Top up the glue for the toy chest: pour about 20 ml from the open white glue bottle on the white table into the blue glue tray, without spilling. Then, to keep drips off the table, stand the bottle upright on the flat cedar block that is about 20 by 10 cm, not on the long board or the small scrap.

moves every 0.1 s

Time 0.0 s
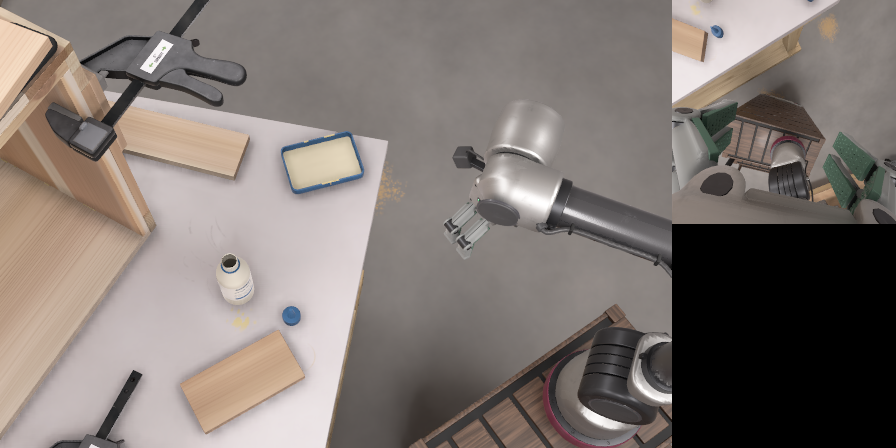C565 R559777379499600500583501555112

R501499499
R498500499500499501500
R494502499501498502500
R487506500502495503500
R481510501502492505500
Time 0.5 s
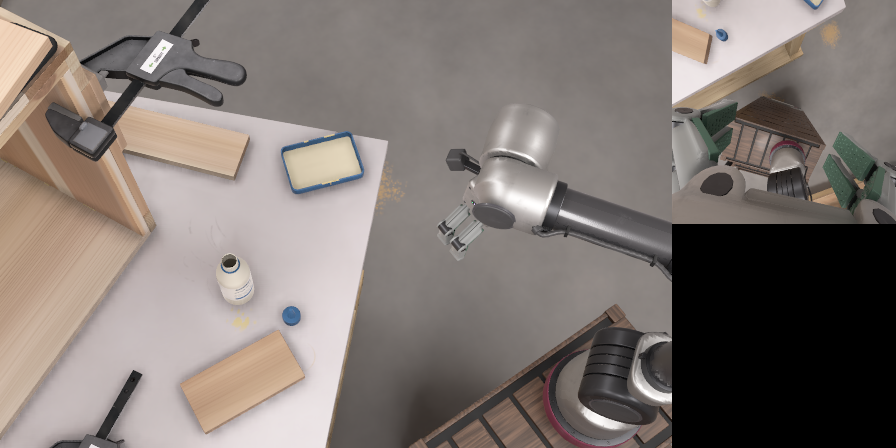C565 R556780380496600501580502559112

R473515502502489507500
R467518503503487509500
R463520504504486511500
R461521504504485512500
R461521504504484512500
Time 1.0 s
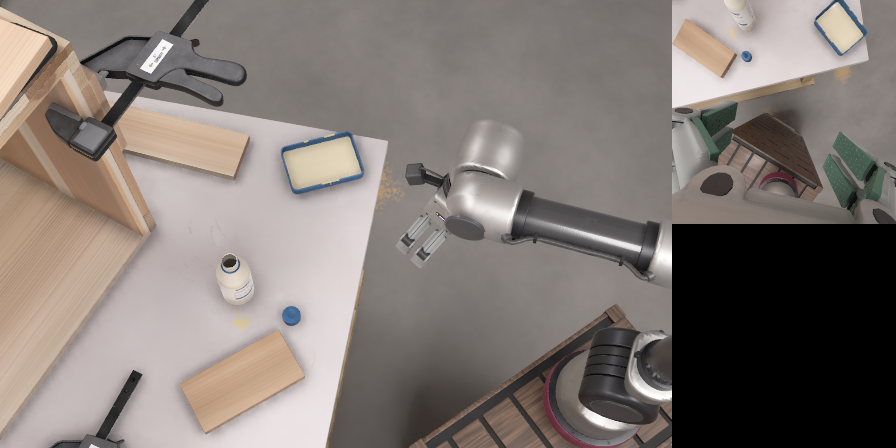C565 R538790383480598504563510577112

R460522504504484511500
R460522504504484511500
R460522504504484512500
R460521504504485512500
R460521504504485512500
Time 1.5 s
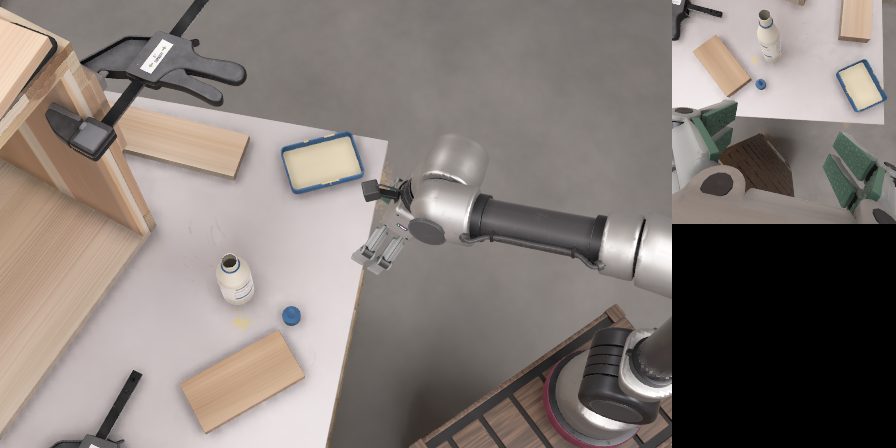C565 R517801386461592503537513592112

R460521504504484512500
R461521504504484512500
R461521505504485512500
R460521505504485512500
R460523504504484512500
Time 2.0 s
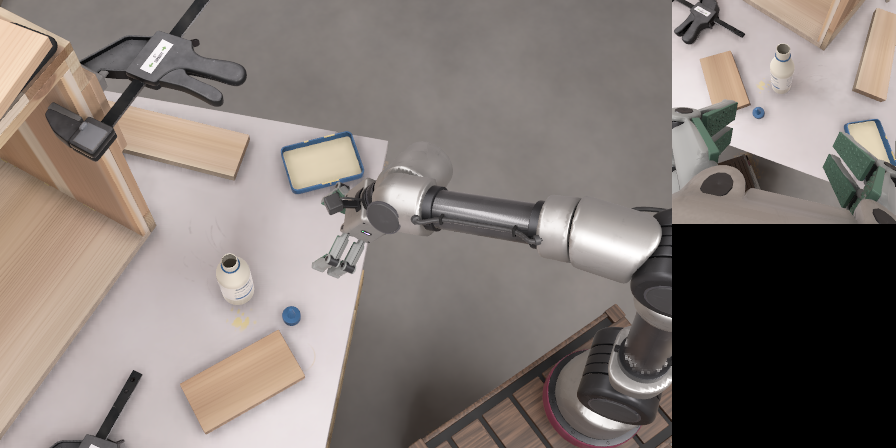C565 R496813389445583496508510599112

R461525503504484512500
R462529502504485511500
R464533500503486511500
R470535498503487509500
R478532497502490508500
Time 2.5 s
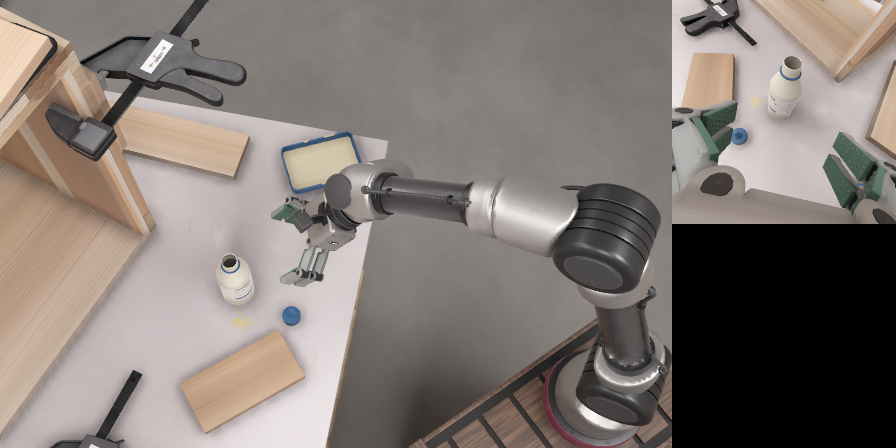C565 R478830390434574486482502598112

R485524497501493506500
R491516498501496504500
R496509498501497502500
R499503498
hold
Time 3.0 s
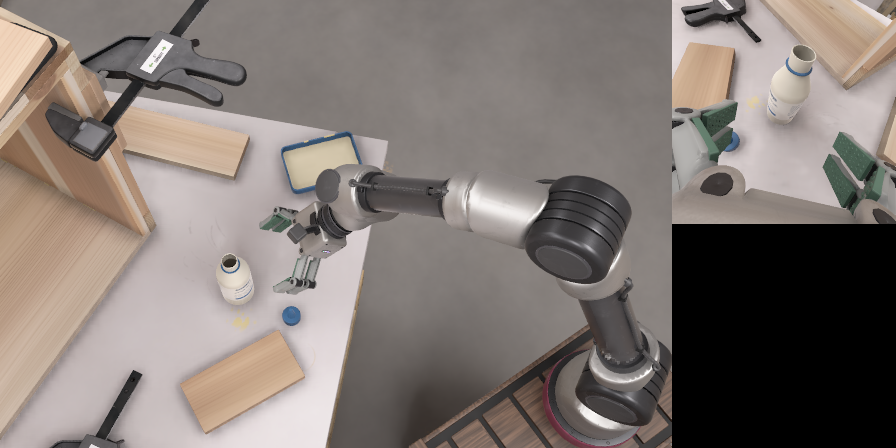C565 R474836390432571484476500597112

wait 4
R501497499
hold
hold
hold
R497500497500500500497
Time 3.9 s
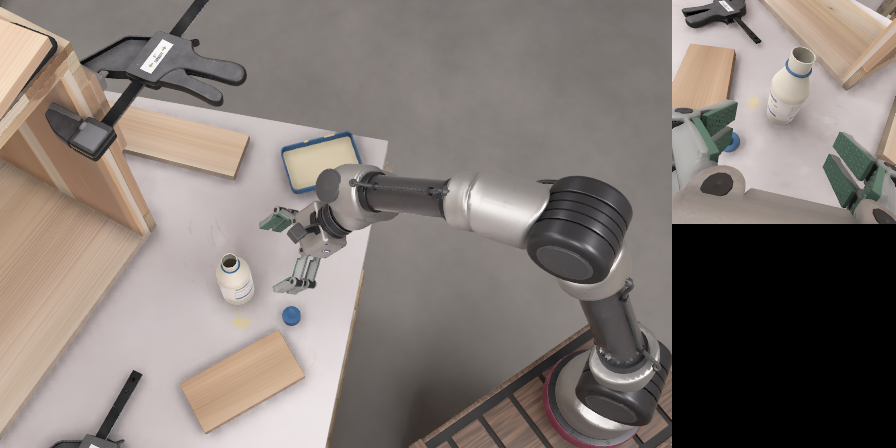C565 R474836389431571483476500597112

R492502495500500500490
R485506493
R479508492500500501480
R472512489
R468513487500500500482
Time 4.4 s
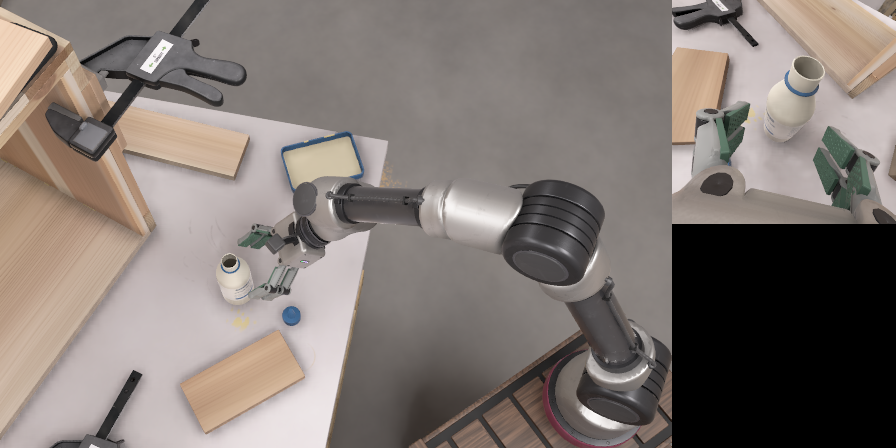C565 R464841386431571483476500597089

R470513488
R475511490
R482508493
R489505496
R495502498
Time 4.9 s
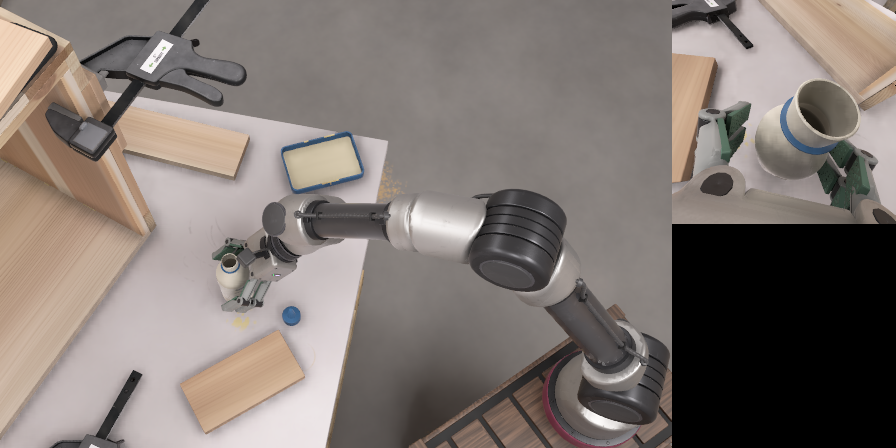C565 R453846382432571483476500597089

R499499499
hold
R502498500500500501466
R501498500
hold
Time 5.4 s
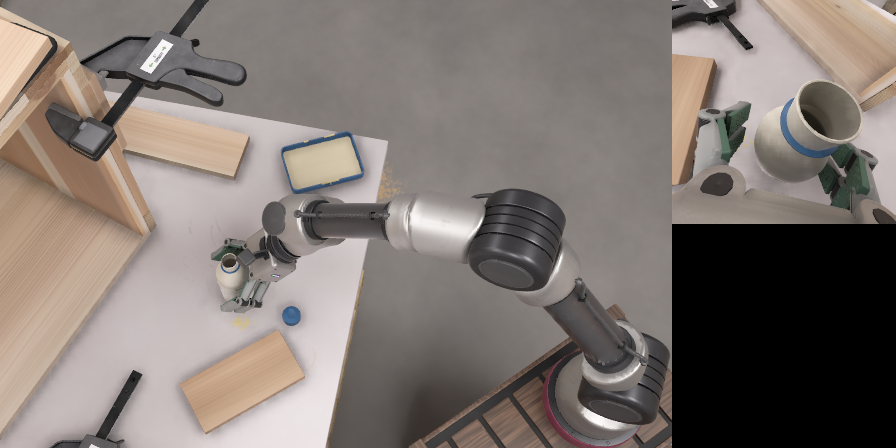C565 R453846382431570483476500597086

hold
hold
hold
hold
R501499500500500500495
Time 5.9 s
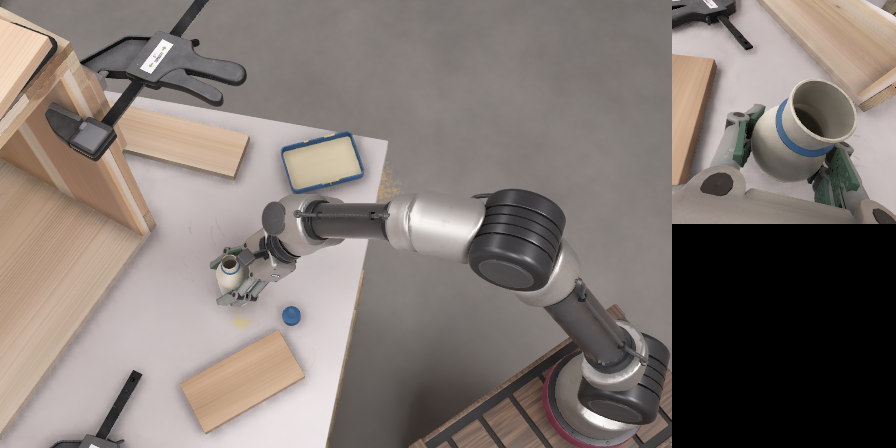C565 R453846382431570483476500597059

hold
hold
R501493499
R501485500
R501473500
R504464503499501500500
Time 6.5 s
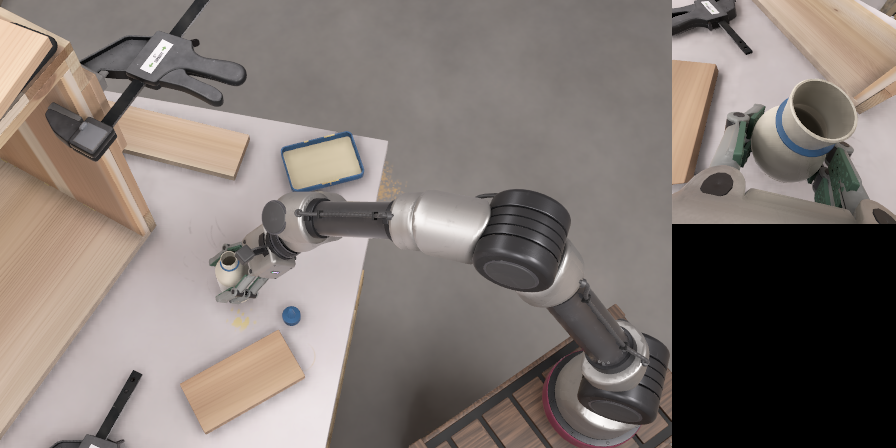C565 R453841383431571483476500597059

R512461513494502499500
R520464526488504498500
R527478536484505498500
R530490540482506498500
R532498542481506498500
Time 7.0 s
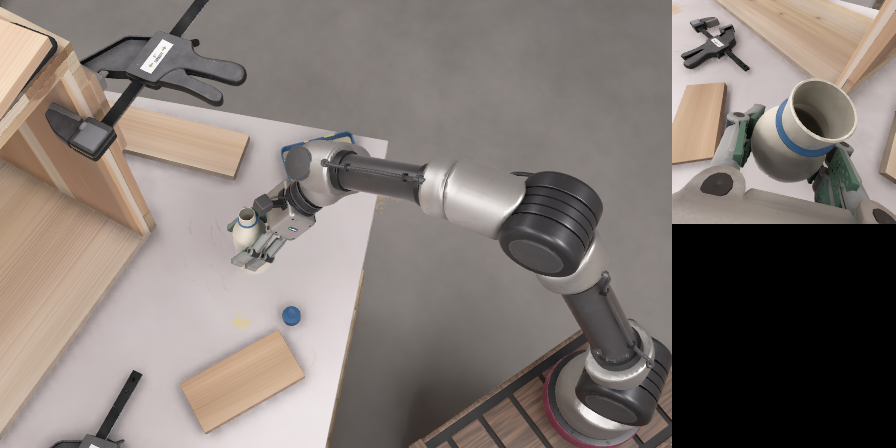C565 R463828395431568474483520596059

R533499543481506497500
R533499543481506497500
R532499543481506497500
R531500541480506498500
R530501539480506498500
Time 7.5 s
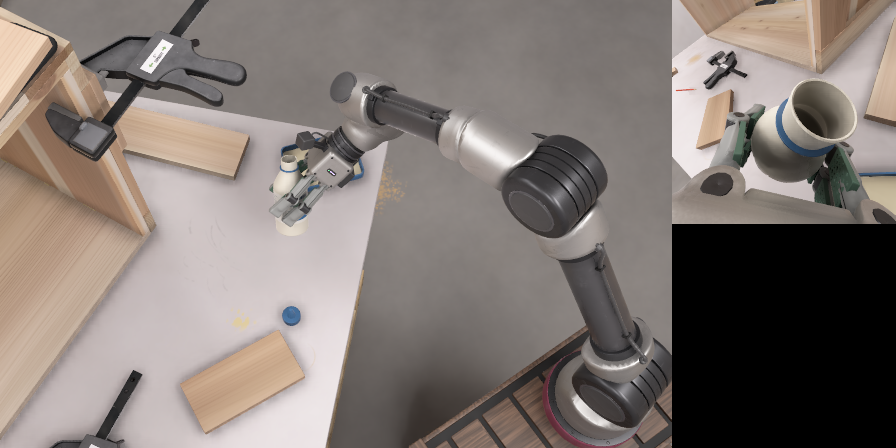C565 R480828416430559459494552585059

R527503534480505498500
R523504527481504498500
R517506519481503499500
R513508512480503499500
R508512505480502499500
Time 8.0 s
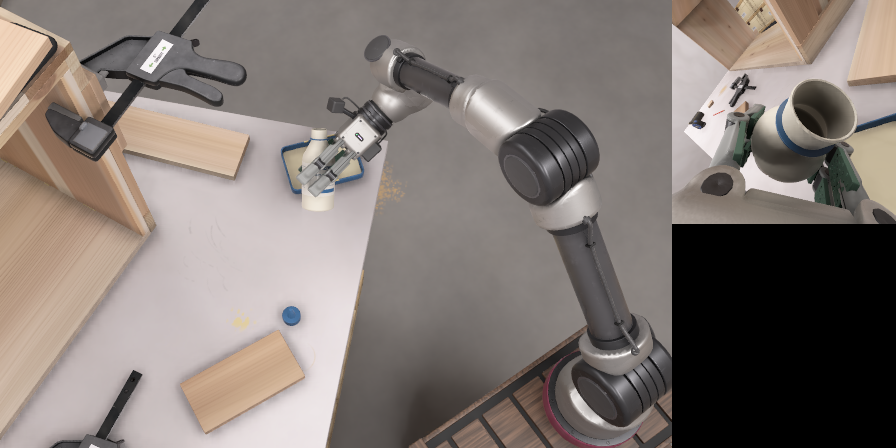C565 R491832429428544446501578562059

R504513499480501500500
R501512496480500500500
R501509495481500500500
R501505496483500500500
R501502497485500500500
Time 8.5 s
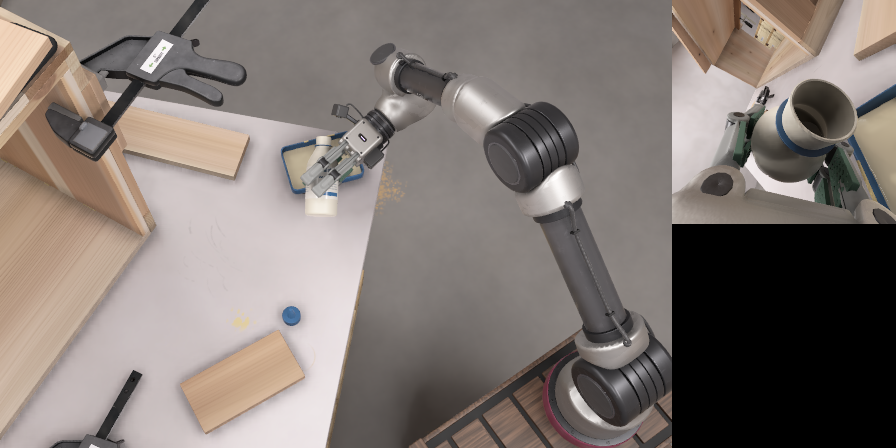C565 R492838428427523435501594533059

R500500498487500500500
R500499498488500500500
R500499498491500500500
R500498498494500500500
R501498498497500500500
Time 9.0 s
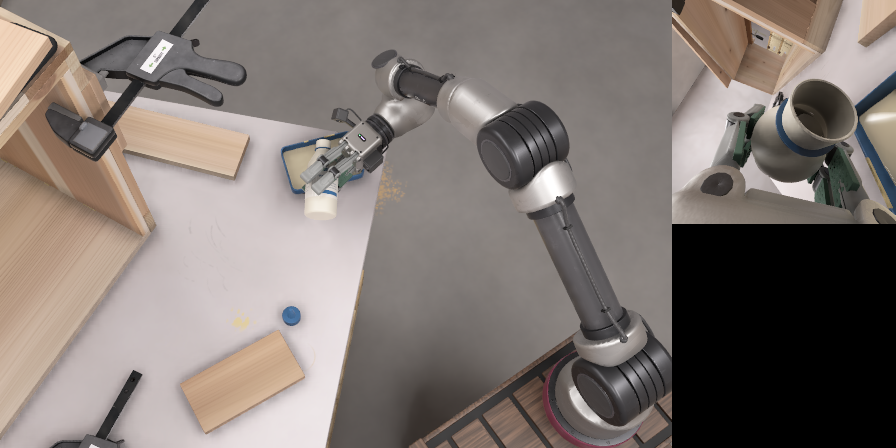C565 R492838428427511432501599515059

hold
hold
hold
hold
R500498499
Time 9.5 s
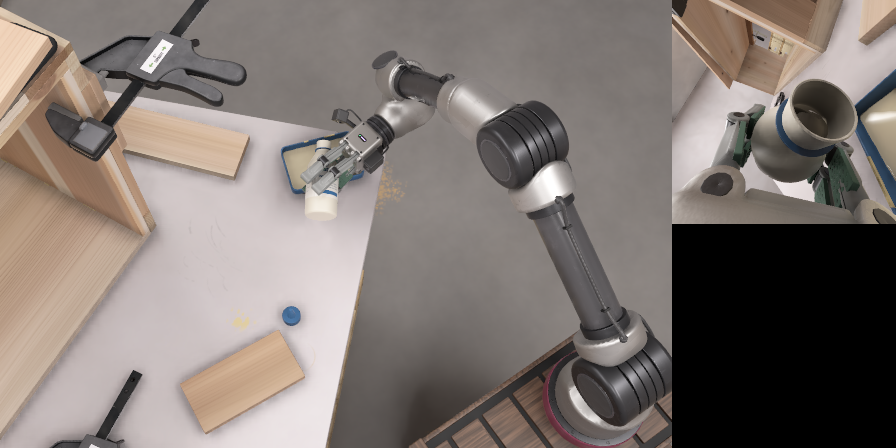C565 R492838428427510432501599514059

hold
hold
hold
hold
hold
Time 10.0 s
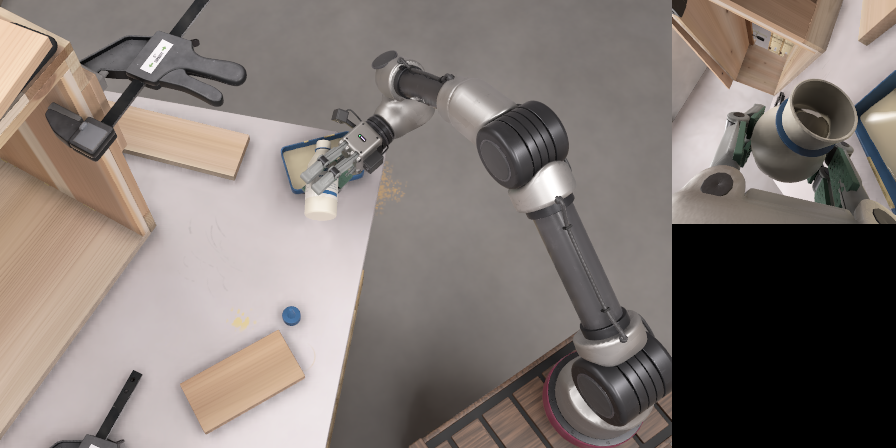C565 R492838428427510432501599514059

hold
hold
R500497499498500500500
R500495499496500500500
R500494500495500500500
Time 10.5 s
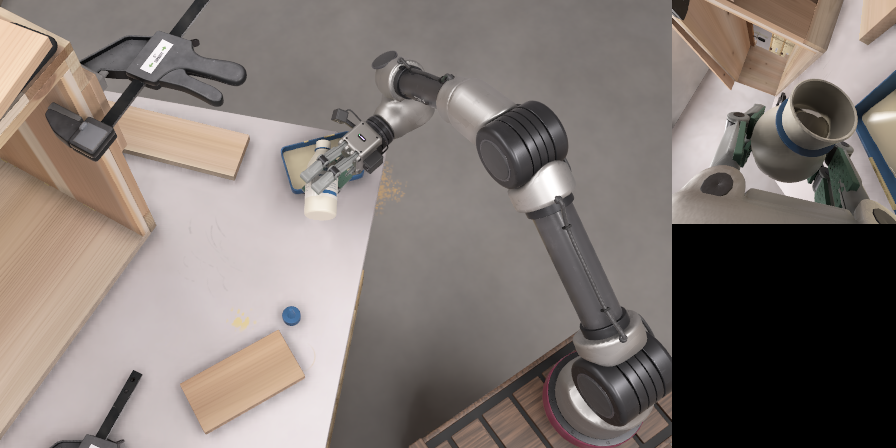C565 R491838428427508432501599511059

R501493500495500500500
R501493499494500500500
R501493499494500500500
R500494499495500501500
R500495500496500501500
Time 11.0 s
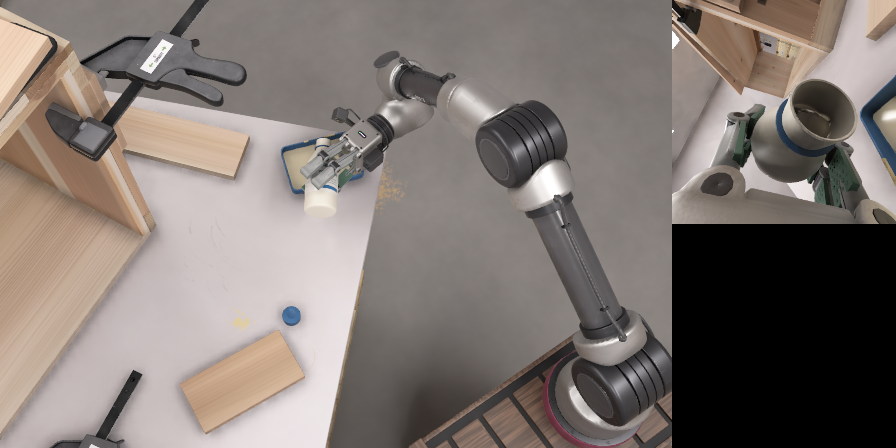C565 R492835428427502431500600502059

R500497500497500500500
R501498499
hold
hold
hold
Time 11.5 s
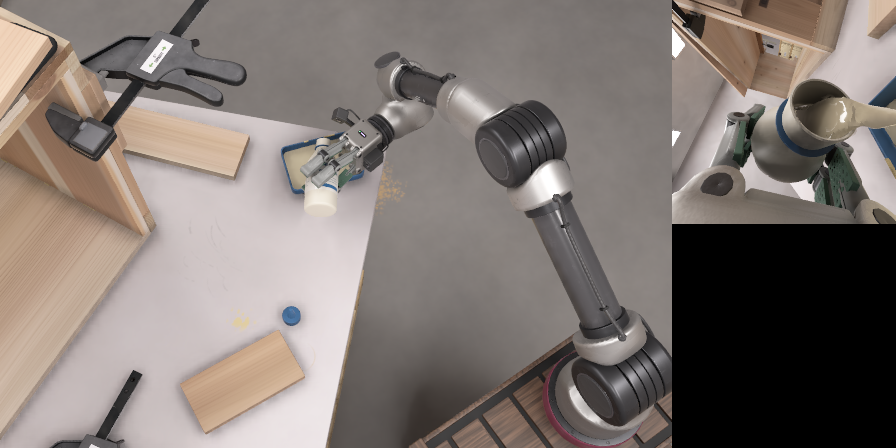C565 R492835428427500431500600499059

hold
hold
hold
hold
hold
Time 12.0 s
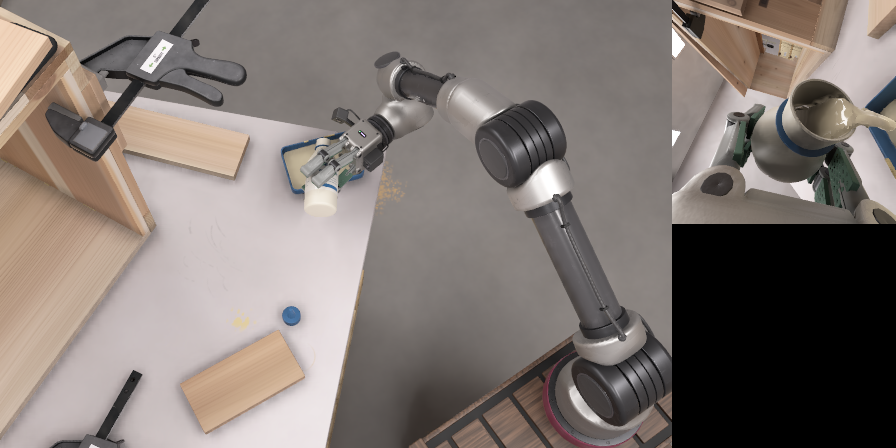C565 R492835428427500431500600499059

hold
hold
hold
hold
hold
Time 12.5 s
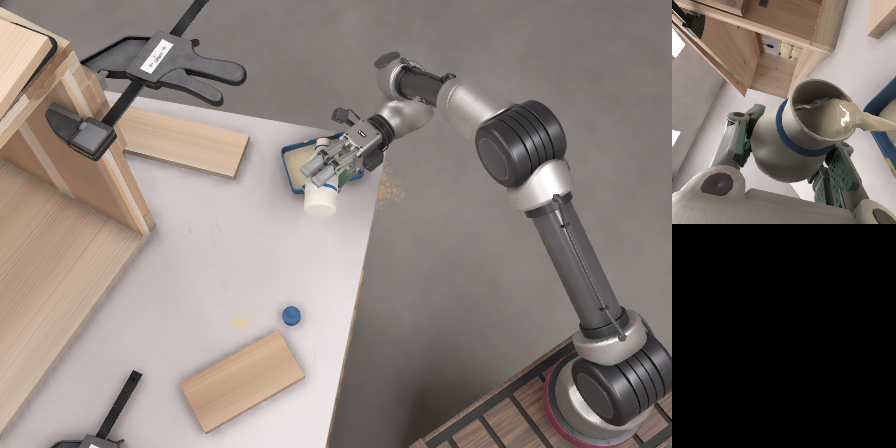C565 R492835428427500431500600499059

hold
hold
hold
hold
hold
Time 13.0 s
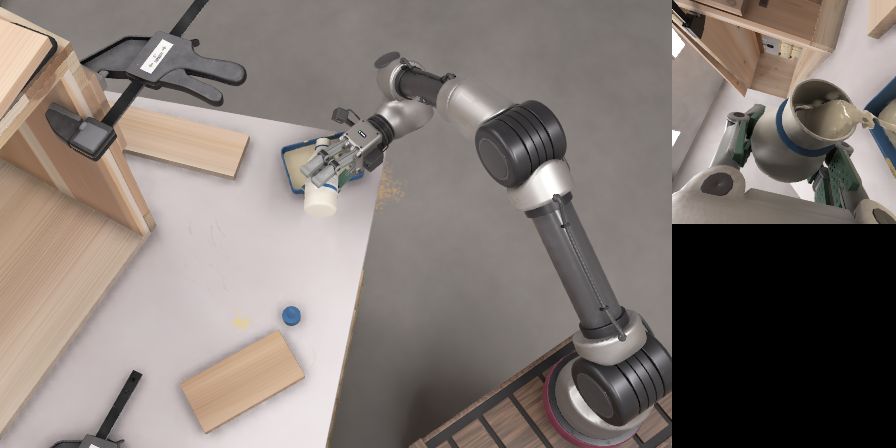C565 R492835428427500431500600499059

hold
hold
hold
R500498499502500500500
R500499499505500500500
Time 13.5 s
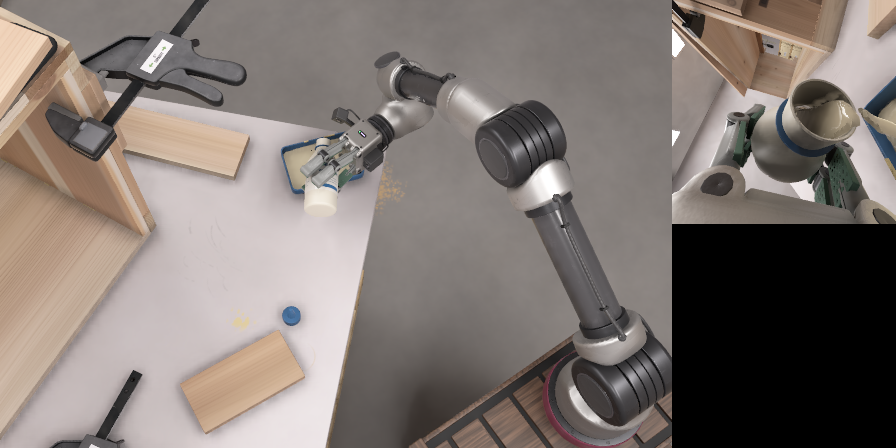C565 R492835428427500431500600500059

R500500499509500500500
R501502500512500500500
R501502500515500500500
R500502500518500500500
R500500500520500500500
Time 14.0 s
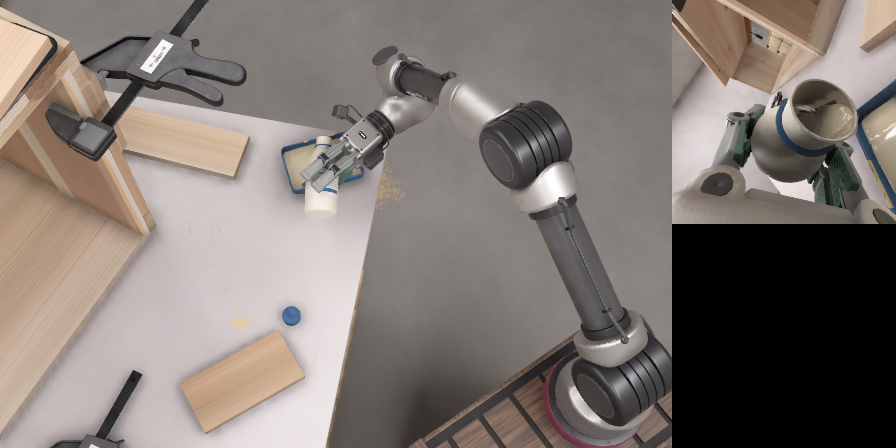C565 R492837428427516433500598522059

R500496501521500500500
R500492502521500500500
R500488502520500500500
R500485502520500500500
R499483499520499500500
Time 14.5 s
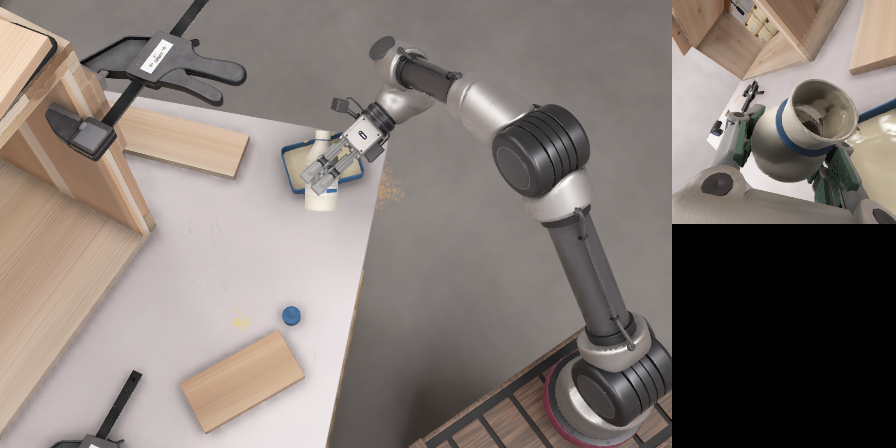C565 R492834430428539443501583555059

R496484488520496501500
R492487476519494503500
R487492462517491504500
R485495451515489505500
R484497445513488505500
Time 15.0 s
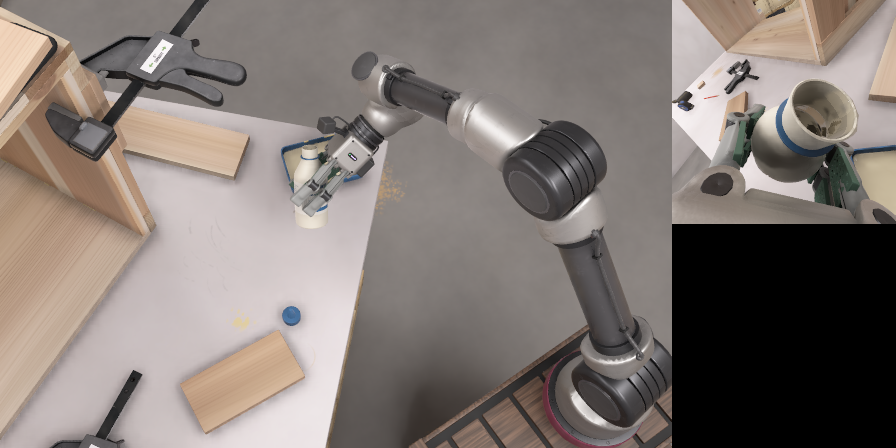C565 R486829416432553449489561578059

R484497444512488505500
R483498444512487505500
R483498443512487505500
R484498444512487505500
R484497444512488505500
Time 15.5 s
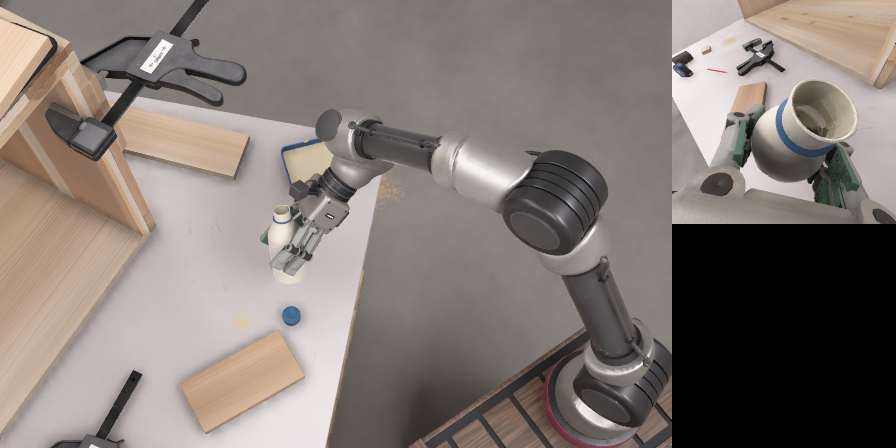C565 R476829388438559448467541585059

R484498444512488505500
R483497444512487506500
R484498445512487506500
R484498444512488505500
R484498444513488505500
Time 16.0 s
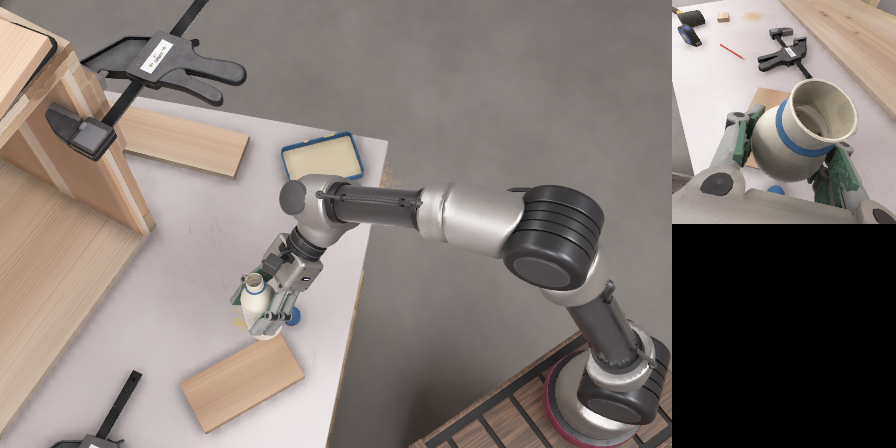C565 R466829359445565448446519582059

R484499445512488505500
R486507451511489505500
R489516460509491504500
R494523475505494503500
R499524490
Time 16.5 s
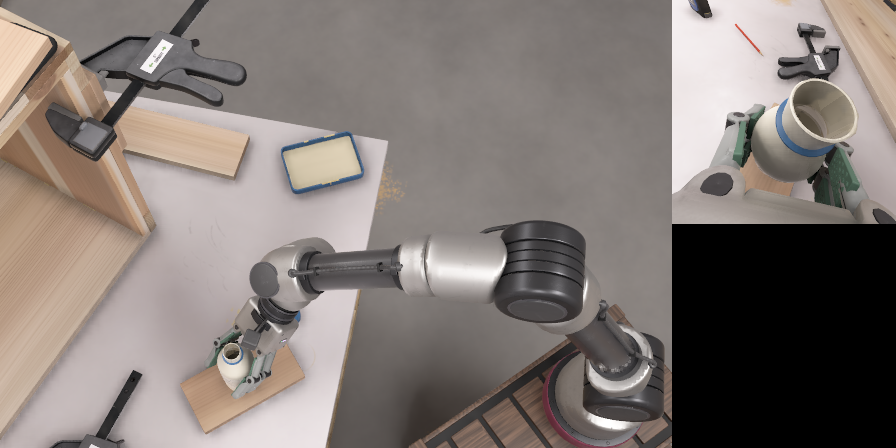C565 R458835337449571452431500573059

R502519499
R502511501500500500500
R501504500
hold
hold
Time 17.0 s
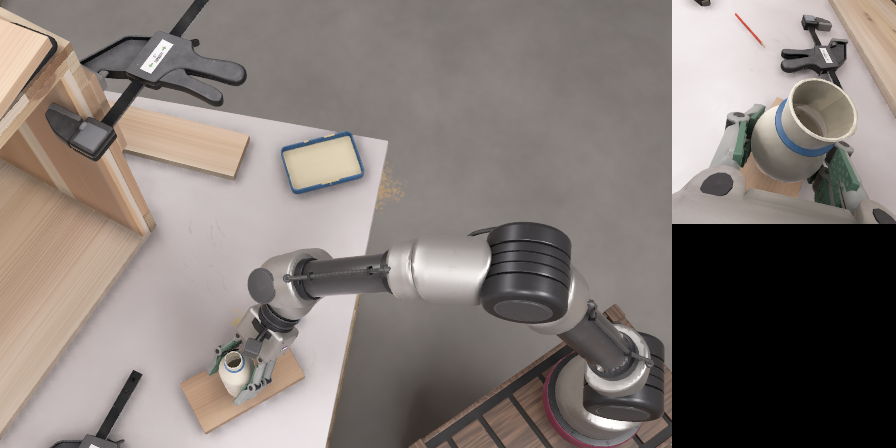C565 R458841337449571451431500572059

hold
hold
R501499500500500500528
hold
hold
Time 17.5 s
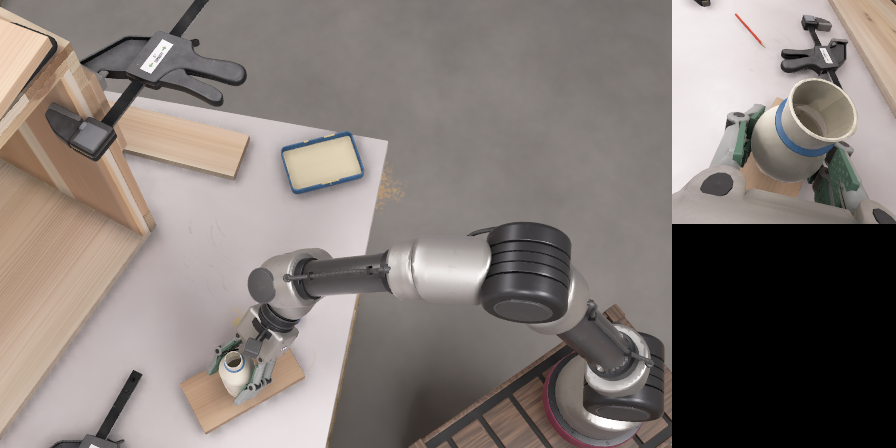C565 R458841337449571451431500572059

hold
hold
hold
R501498499500500500503
R503497501
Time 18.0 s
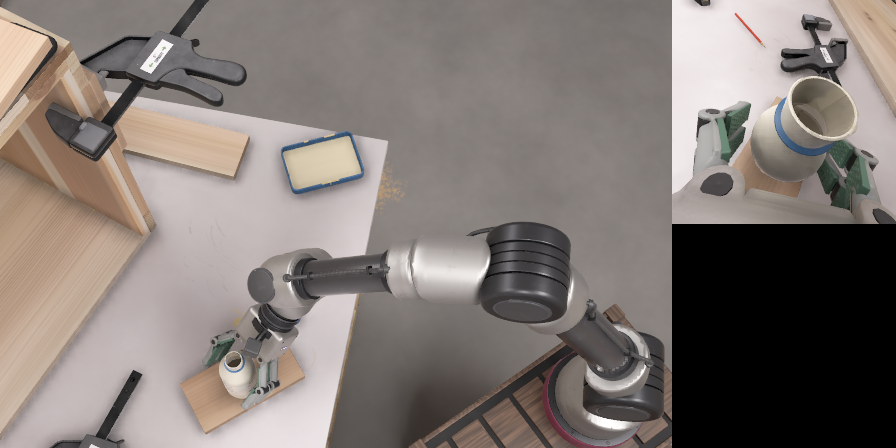C565 R458842337449571451431500572091

R506494505500500500508
R512490511
R517486516500500500510
R522481521
R526475525500500500504
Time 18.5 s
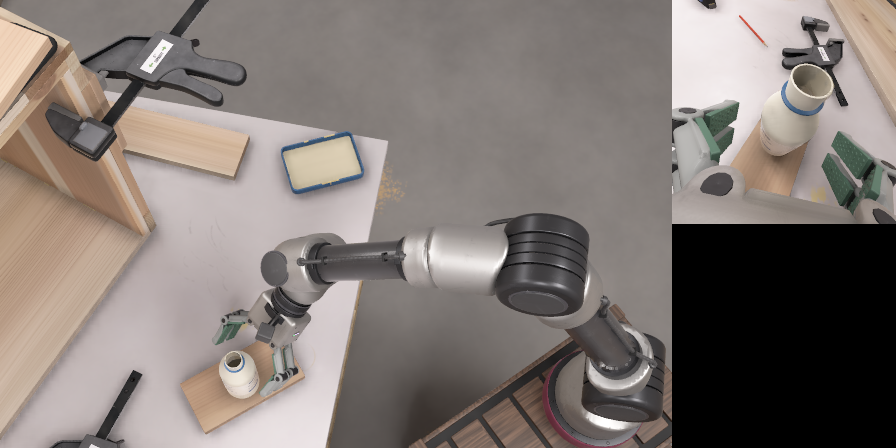C565 R465837343449571451431500572109

R527468526
R525462524
R520463519
R516467515
R511475510
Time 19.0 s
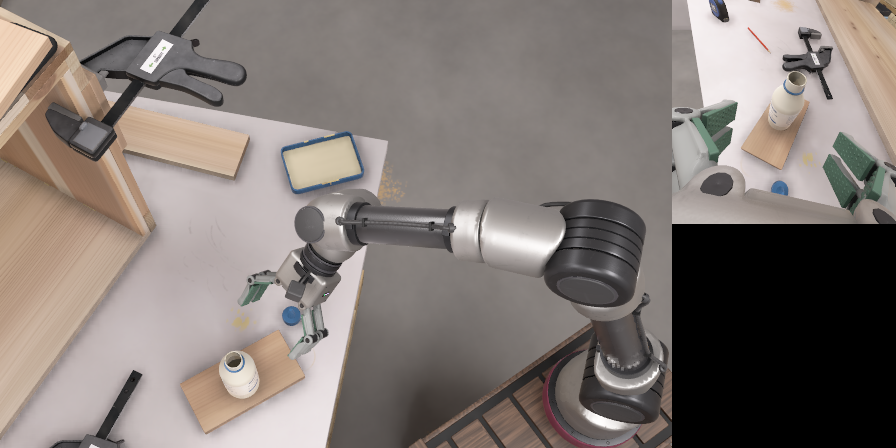C565 R476820354449571451431500573112

R508482507
R505489503
hold
hold
hold
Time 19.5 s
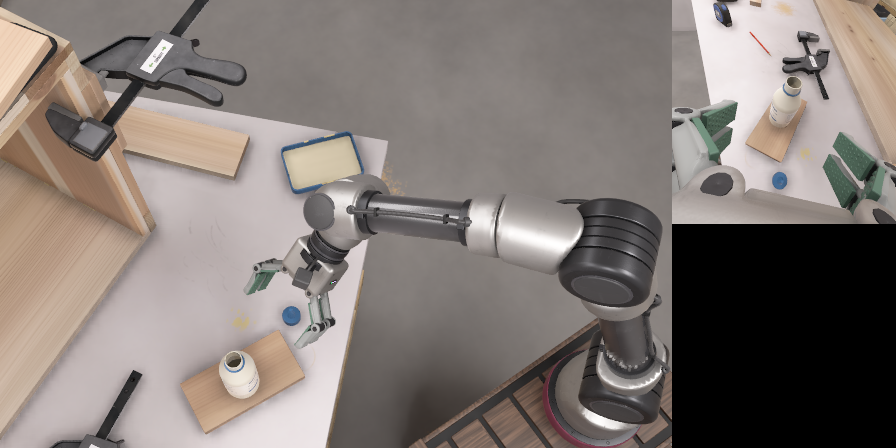C565 R478816356449571451431500573112

hold
hold
hold
hold
hold
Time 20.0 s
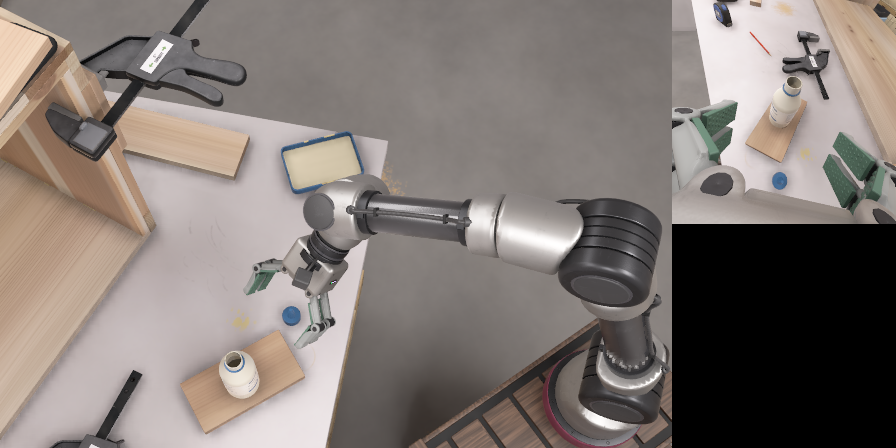C565 R478816356449571451431500573112

hold
hold
hold
hold
hold
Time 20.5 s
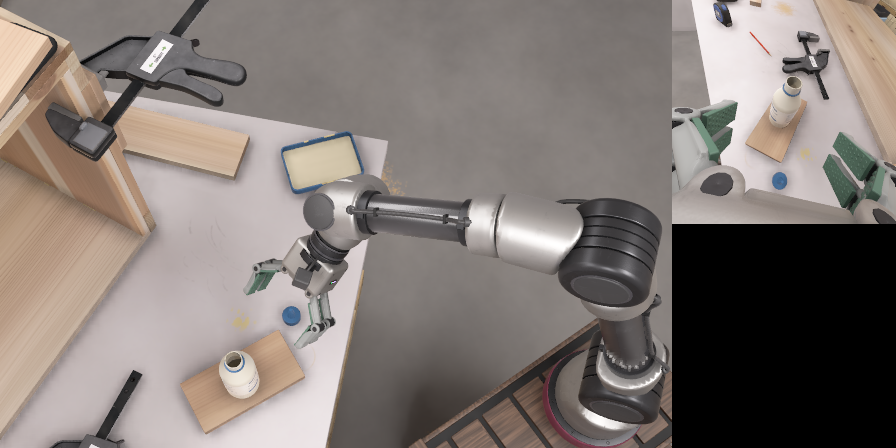C565 R478816356449571451431500573112

hold
hold
hold
hold
hold
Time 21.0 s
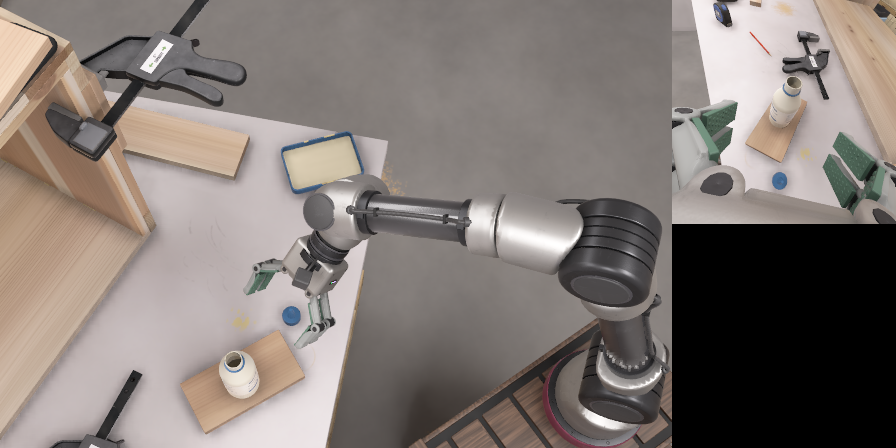C565 R478816356449571451431500573112

done
